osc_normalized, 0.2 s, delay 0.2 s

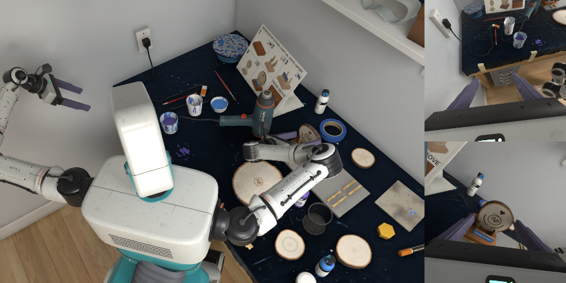R 555 -408 99, 62 -74 -28, -55 -66 51, 119. L 470 478 182, 45 -48 -75, -73 -68 0, 96. Base. Camera -317 -255 1197, 57 15 -81, 25 -97 0

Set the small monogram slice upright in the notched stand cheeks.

[-0.061, 0.081, 0.148, 0.107, 0.131, -0.009, -0.86, 0.000, 0.000, 0.000, 0.000, 0.000, 0.000, -0.49, 0.000, 0.000, 0.000]
